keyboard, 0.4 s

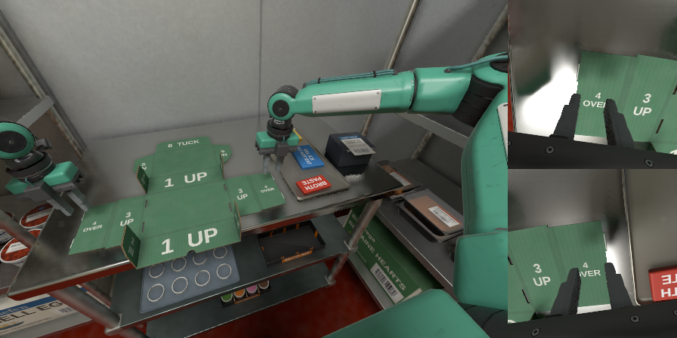R 55 405 481, -10 99 -2, 95 10 28, 30. L -447 408 331, 10 100 2, 96 -10 27, 30. Base. Head -18 40. Camera 468, 0 64 76, 100 0 0

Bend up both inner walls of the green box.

R> d13 f41 s13 L> a4 f40 s18 j1
